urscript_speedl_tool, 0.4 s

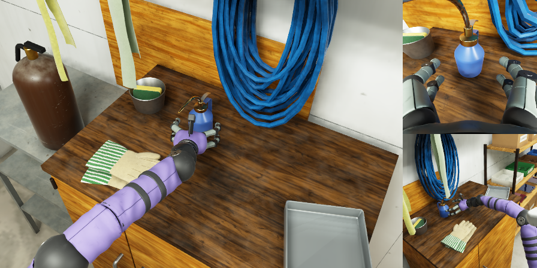R -18 824 811, 15 41 90, 99 0 -17, 106, tips 18 -61 147, 18 61 147, -18 61 146, -18 -60 147. Camera 2119, 0 72 69, 100 1 0

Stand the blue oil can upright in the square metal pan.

speedl(in_tool([-0.002, -0.001, 0.041, 0.00, 0.00, 0.00]), a=5)
rq_move(66)
set_thumb([0.000, 0.018, 0.000])
set_index([0.000, -0.018, 0.003])
set_middle([0.000, -0.023, 0.003])
set_ring([0.000, 0.021, 0.003])
